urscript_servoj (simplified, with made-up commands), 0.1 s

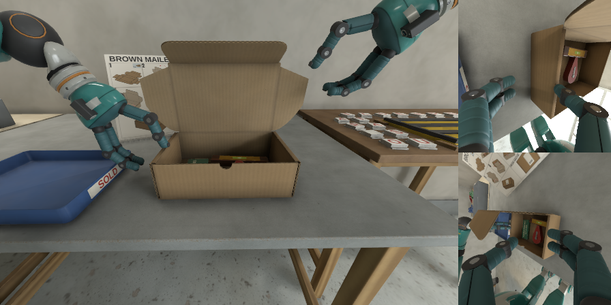R joints 70 74 -42 95 -62 61 -67, 549 -186 208, 20 71 -67, 19 -70 -69, 47, tips 0 -36 145, 12 28 146, -12 29 146. L joints 70 67 -58 95 -72 60 -57, 509 167 66, 3 -57 -82, -1 -82 57, 62, tips 0 40 146, 12 -39 147, -12 -39 147. Torso joints 447. Base. Head 0 26. Camera 195 -1 219, 90 0 -44, 0 -100 0
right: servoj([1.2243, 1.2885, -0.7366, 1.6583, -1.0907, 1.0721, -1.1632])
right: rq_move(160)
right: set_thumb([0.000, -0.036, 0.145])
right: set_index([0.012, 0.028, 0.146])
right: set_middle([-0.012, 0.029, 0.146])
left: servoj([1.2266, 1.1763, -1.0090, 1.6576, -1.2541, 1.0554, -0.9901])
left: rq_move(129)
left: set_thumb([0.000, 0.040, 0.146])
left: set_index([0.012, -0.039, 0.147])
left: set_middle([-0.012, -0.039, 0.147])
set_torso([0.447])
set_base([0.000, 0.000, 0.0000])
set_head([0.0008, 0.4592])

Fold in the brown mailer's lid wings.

right: servoj([1.4071, 1.1867, -0.8656, 1.3948, -1.1440, 1.3766, -1.1240])
right: rq_move(176)
right: set_thumb([0.000, -0.031, 0.146])
right: set_index([0.012, 0.025, 0.146])
right: set_middle([-0.012, 0.025, 0.146])
left: servoj([1.2370, 1.1595, -1.0434, 1.6488, -1.2994, 1.0716, -0.9628])
left: rq_move(159)
left: set_thumb([0.000, 0.018, 0.143])
left: set_middle([-0.012, -0.040, 0.147])
set_torso([0.446])
set_base([0.000, 0.000, -0.0001])
set_head([-0.0010, 0.4587])
